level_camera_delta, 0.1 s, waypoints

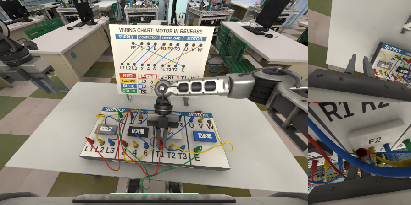R 27 402 131, -5 71 -70, 100 0 -7, 12. L -401 276 294, 0 100 0, 100 0 1, 21. Base. Head 0 50. Camera 492, 0 77 64, 100 0 0

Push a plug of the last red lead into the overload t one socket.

R499499502500500501494 L500499500500500500500 B500500500 E499500
